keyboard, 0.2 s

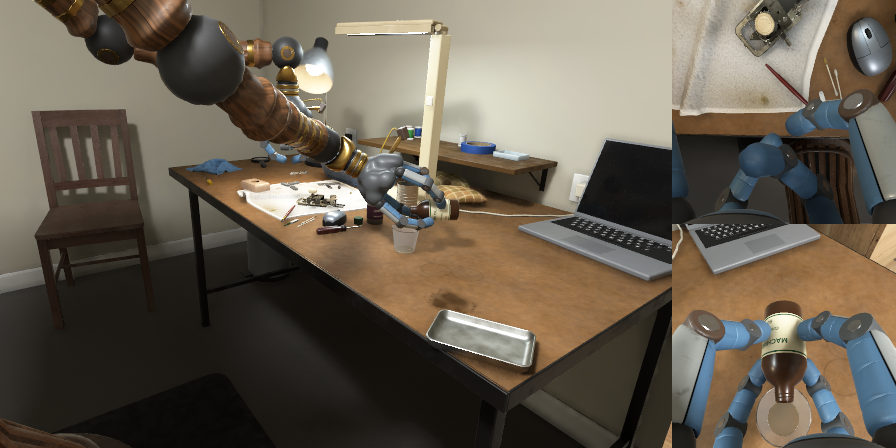R 218 293 936, 87 48 -8, -40 61 -68, 46, tips 0 -32 178, 32 0 179, 0 33 179, -33 0 179. L -126 251 1203, 0 100 0, 99 0 -15, 13, tips 0 16 163, 145 0 158, 0 -16 163, 26 0 113. Camera 398, 1 34 94, 100 -2 0

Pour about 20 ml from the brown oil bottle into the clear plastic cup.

R> a1 r4 s1 l4 x14 L> x1
